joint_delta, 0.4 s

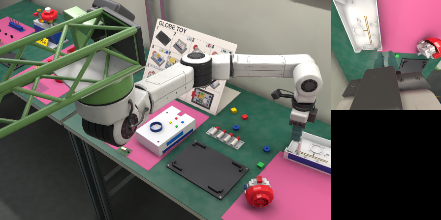R joints -20 79 86 66 -79 -90 19, 889 -170 145, -2 0 -100, -91 -42 2, 17. Torso joints 448. Base. Camera 25 -686 1068, 43 64 -64, 78 -62 -8

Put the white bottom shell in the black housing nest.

R629473484299524551638500
